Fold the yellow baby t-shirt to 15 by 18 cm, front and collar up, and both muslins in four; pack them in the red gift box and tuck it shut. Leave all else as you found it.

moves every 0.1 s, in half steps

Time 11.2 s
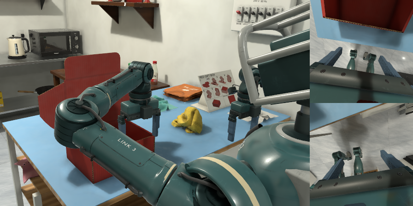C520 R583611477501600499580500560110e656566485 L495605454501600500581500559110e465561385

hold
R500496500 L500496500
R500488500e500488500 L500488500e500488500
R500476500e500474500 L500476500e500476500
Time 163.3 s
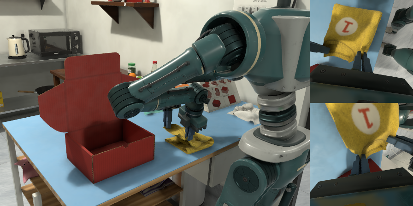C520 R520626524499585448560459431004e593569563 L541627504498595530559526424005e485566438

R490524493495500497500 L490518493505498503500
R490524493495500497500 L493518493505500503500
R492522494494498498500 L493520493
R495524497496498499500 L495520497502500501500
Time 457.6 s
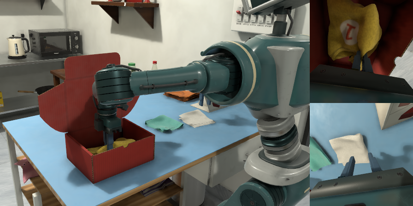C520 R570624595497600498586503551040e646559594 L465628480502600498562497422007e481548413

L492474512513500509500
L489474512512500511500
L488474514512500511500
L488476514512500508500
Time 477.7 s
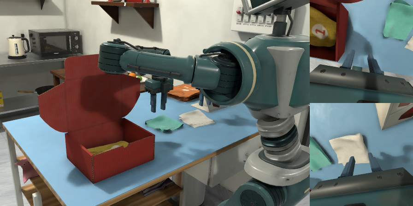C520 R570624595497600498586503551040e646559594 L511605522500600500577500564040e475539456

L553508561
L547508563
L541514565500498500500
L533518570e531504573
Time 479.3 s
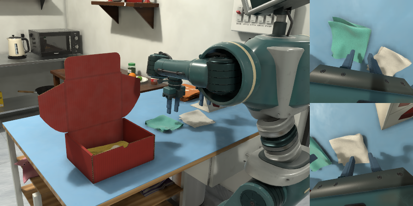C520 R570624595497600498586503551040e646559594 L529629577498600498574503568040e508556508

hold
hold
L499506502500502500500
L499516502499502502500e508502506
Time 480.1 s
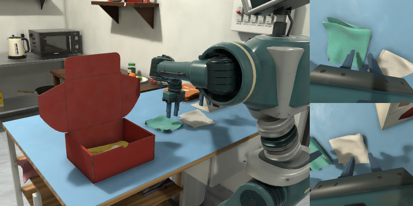C520 R570624595497600498586503551040e646559594 L528636578496600497574505567040e511560510

L501526503
L501520503499500502500
hold
hold
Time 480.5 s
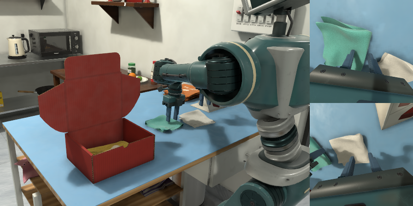C520 R570624595497600498586503551040e646559594 L528640579495600496575506566040e514562511

L500500500
hold
L500502500
L500508500
L500514500
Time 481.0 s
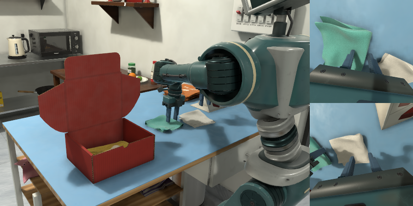C520 R570624595497600498586503551040e646559594 L528641579495600496575506566040e514563511

L500514500
L500508500
L498506499
L498506499
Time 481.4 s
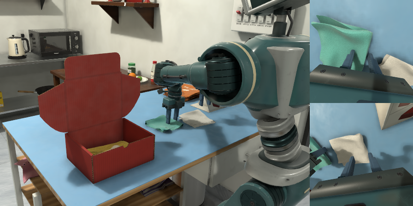C520 R570624595497600498586503551040e646559594 L528643578495600497575506566040e514564511

hold
hold
L497504498500500500460
L494504494
L489506491499500502500
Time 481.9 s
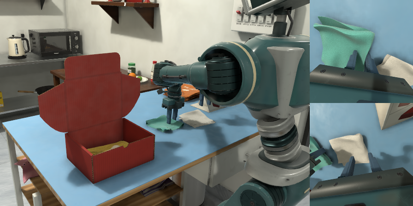C520 R571624595497600498586503551040e646559594 L528644578496600497575505566026e514564510

L489506491
L493506493
hold
L495510497
L497508498
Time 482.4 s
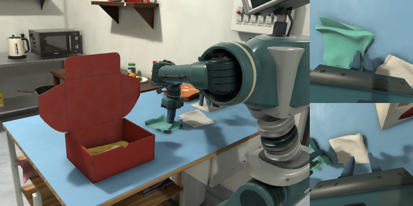C520 R571624595497600498586503551040e646559594 L527643577495600497575506566009e512564510

L497506498
R499500502
hold
L497506498
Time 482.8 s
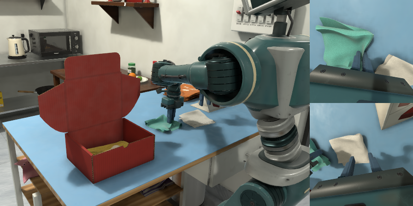C520 R571624595497600498586503551040e646559594 L527643577495600497575506566008e512564510

hold
hold
hold
L497492498
L494480494499500502500
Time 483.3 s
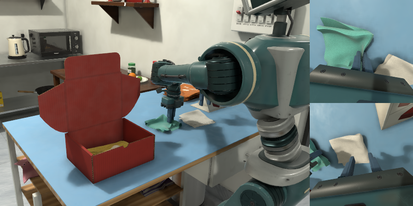C520 R571624596497600498586503551040e646559594 L527642577495600496575506566007e511563509

L491468492499500502500
L492454490498500503500
L489444488
L488446485496500502500
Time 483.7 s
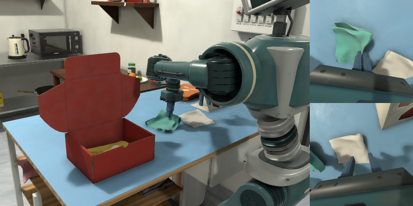C520 R570624596497600498586503551040e646559594 L524632575493600495575508566003e507557507

L486448478496500502500
L488450475495502504500e477464485
L486450474e477464485
L487452472498500503500e477466485
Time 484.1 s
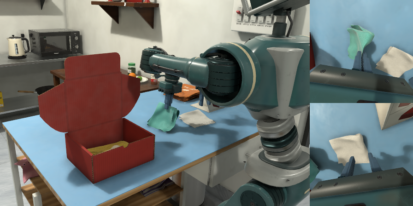C520 R570624596497600498586503551040e646559594 L521620570490599493575512565003e501550504

L491454470498500503500
L495454471496502502500
L500452471496500502500
L503452471498500503500
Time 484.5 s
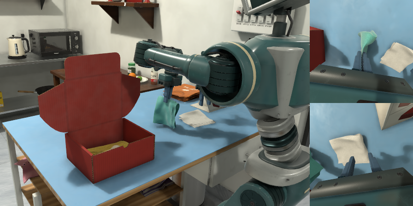C520 R570624596497600498586503551040e646559594 L520610563488599491575515565003e497543499

L506454466
L505456463497500501500
L505458463497500501500e486470478
L505460463
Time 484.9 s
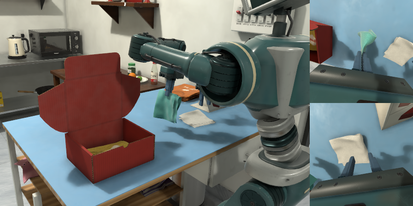C520 R570624596497600498586503551040e646559594 L521600555487599491575516564003e493537494

L503462459499500502500
L502464458
L499464458497500501500
L497466457497502501500
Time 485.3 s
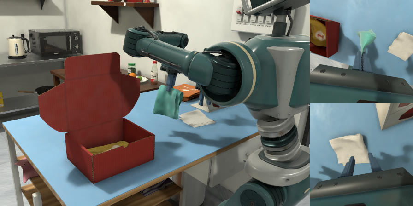C520 R570624596497600498586503551040e646559594 L521591546486598490575517564003e489532488

L497468455
L498470453
L497476462
L497484472
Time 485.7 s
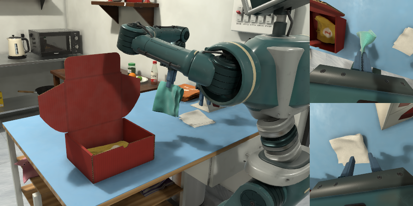C520 R570624596497600498586503551040e646559594 L520585536486598490575517563003e485529480

hold
L499498497
L500500500
hold
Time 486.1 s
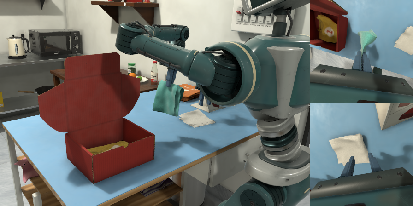C520 R570624596497600498586503551040e646559594 L520584535486598489575518563003e484528479

hold
hold
hold
hold
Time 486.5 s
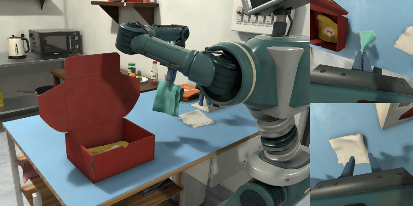C520 R570624596497600498586503551040e646559594 L520584535486598489575518563003e484528479

hold
hold
hold
hold
hold
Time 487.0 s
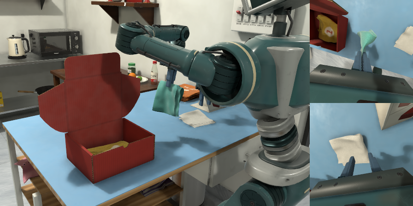C520 R570624596497600498586503551040e646559594 L520584535486598490575518563003e484529479

hold
hold
L491496492
L482490481
L471486471e487490462
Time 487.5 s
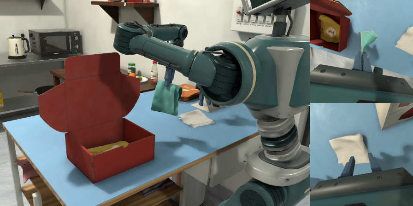C520 R570624596497600498586503551040e646559594 L517583532486598490575518563003e483528476

L464484464
L459484461497502501500
L457486460
L459490461
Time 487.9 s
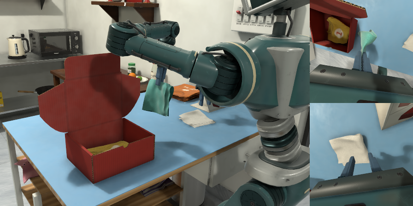C520 R570624596497600498586503551040e646559594 L508579523486598489576518562003e479527465

L458492462
L457496464499500502500
L455500463
L455500463498500503500e493502450
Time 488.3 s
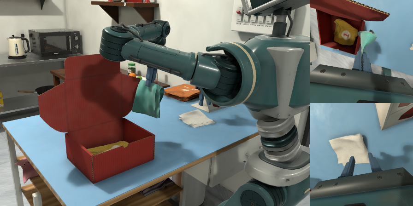C520 R570624596497600498586503551040e646559594 L500579516485598489576519562003e477529454

L455500463
L455500463
L453502462497498501500
L452502463
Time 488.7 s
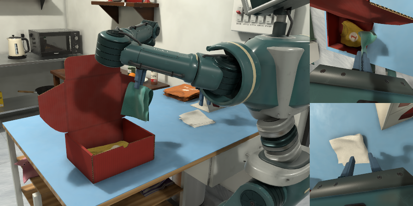C520 R570624596497600498586503551040e646559594 L489579508484598488575520562003e476531443

L454502465499500502500
L455502463
L454502465498500503500
L456504466
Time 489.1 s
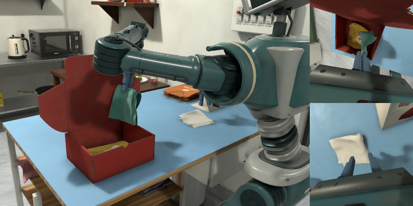C520 R570624596497600498586503551040e646559594 L478579499482598487575522562003e476534433

L456506466
L454510465499500502500
L452516463498500503500e507510464
L454522465e509506465
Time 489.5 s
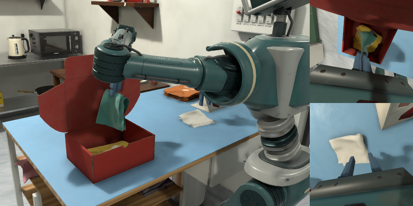C520 R570624596497600498586503551040e646559594 L469582492481597486575523562003e477537425

L456526466499500502500
L459528468499500502500
L461532469498500503500
L464534474
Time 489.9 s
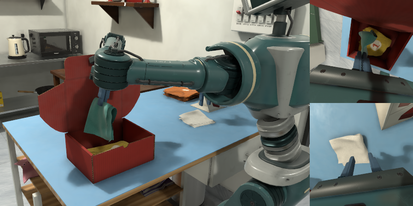C520 R570624596497600498586503551040e646559594 L458589484480597485575525562003e479540418

L471536478
L476542482
L479548484
L485544490
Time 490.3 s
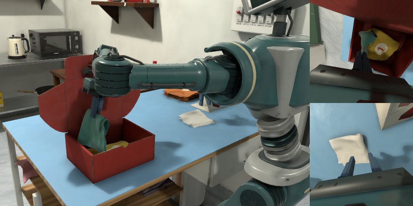C520 R570624596497600498586503551040e646559594 L453599480480597485575525562003e480543415

L490532493
L495516497
L498504499
hold
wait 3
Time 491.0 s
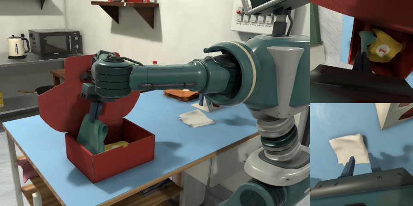C520 R570624596497600498586503551040e646559594 L452602479480597485575525562003e480544414

L500506500
L500514500
L503520499499500502500
L504522501
